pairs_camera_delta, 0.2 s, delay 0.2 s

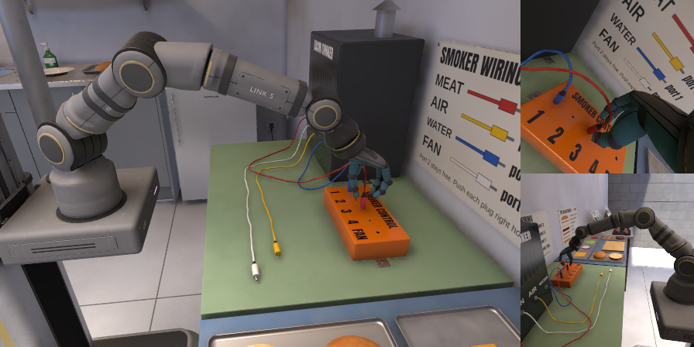R 219 39 705, 2 88 47, 99 -7 8, 26, tips 13 20 105, 20 58 105, 6 59 105. Base. Camera 456, -3 -89 -46

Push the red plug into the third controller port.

position x=-1 y=-1 z=+1 grip=-13 thumb thumb_x=+0 thumb_y=+8 thumb_z=+0 index index_x=+0 index_y=-7 index_z=+0 middle middle_x=+0 middle_y=-7 middle_z=+0
